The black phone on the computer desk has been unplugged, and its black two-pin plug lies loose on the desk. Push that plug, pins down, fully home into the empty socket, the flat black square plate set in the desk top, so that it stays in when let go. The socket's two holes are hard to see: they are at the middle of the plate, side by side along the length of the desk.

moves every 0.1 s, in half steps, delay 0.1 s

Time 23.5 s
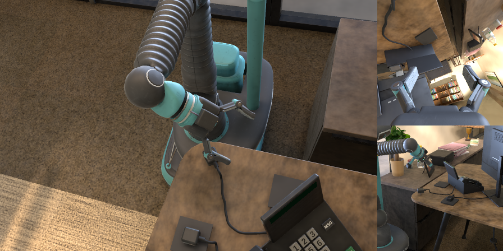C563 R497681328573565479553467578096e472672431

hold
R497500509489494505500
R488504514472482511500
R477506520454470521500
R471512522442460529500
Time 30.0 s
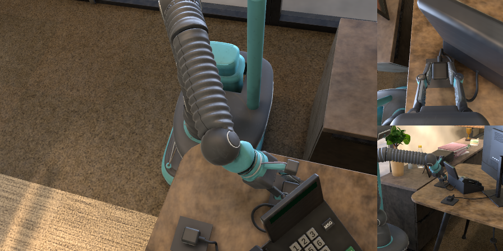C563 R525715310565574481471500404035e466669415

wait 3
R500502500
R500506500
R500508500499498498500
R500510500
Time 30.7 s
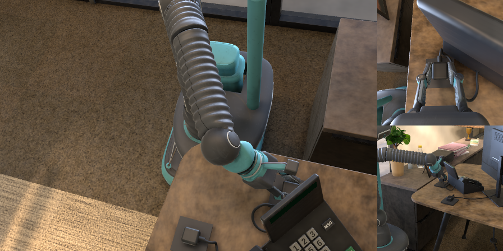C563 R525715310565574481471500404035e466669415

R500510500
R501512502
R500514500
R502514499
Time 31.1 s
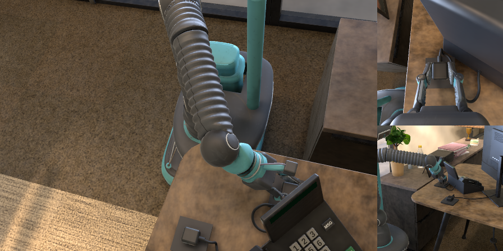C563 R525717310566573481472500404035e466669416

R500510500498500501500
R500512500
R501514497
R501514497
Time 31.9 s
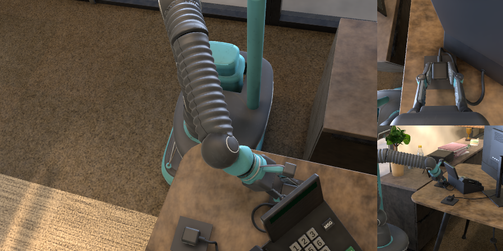C563 R525721310566573480472500404035e466669416

R501530497
R499500498500500500500
R501500497501500502500
R502500499501500502500
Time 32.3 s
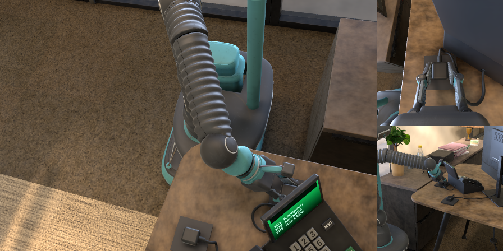C563 R525721310567572480472500404035e466669416

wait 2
R499500498
hold
R499500498501500504500
R501498497
hold
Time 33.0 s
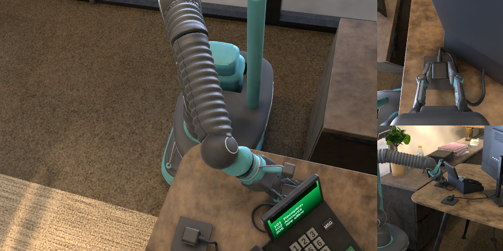C563 R525721310566572480472500404035e466669416

hold
R500500500500500500500
hold
hold
hold
R500500500500500500515
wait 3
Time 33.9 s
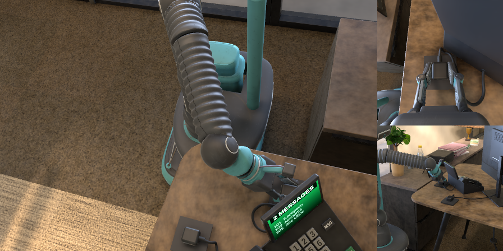C563 R525721310566572480472500404035e466669416

hold
hold
R498498501
R490482501501500502500
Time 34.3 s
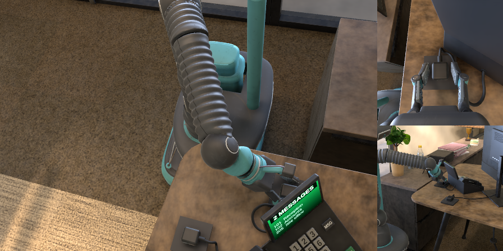C563 R525721310566572481472500404050e466669416

R478460505501500502504
R467436508
R461420510
R462414512
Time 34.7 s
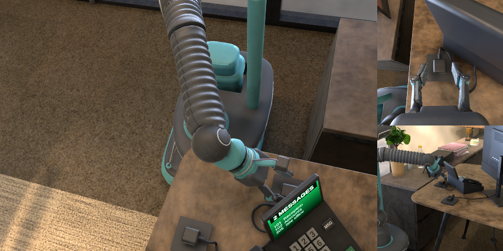C563 R520711312566573481472500404054e466669418

R468418510
R475434508
R483452505
R490472503
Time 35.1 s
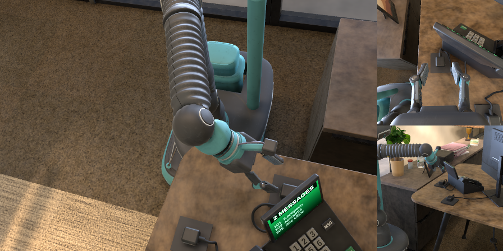C563 R513696314565573481472500404054e467669420

hold
hold
hold
hold
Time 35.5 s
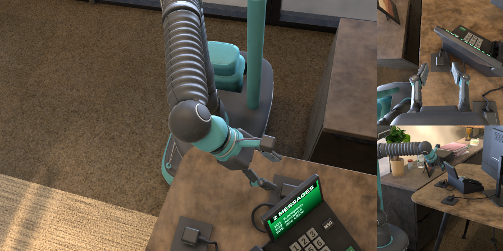C563 R513693314566573481472500404054e467669420

hold
hold
hold
hold
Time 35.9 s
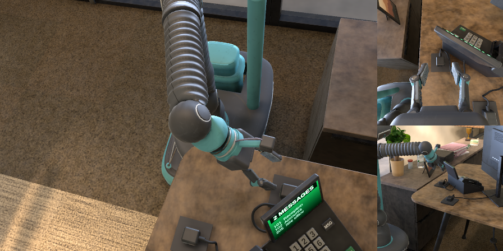C563 R513693314566573481472500404054e467669420

hold
hold
hold
hold
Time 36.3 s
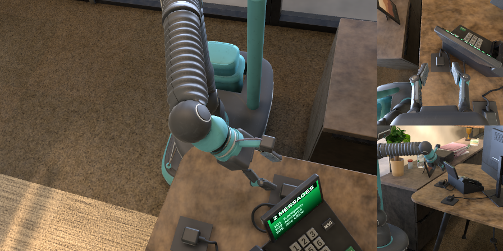C563 R513693314566573481472500404054e467669420

done
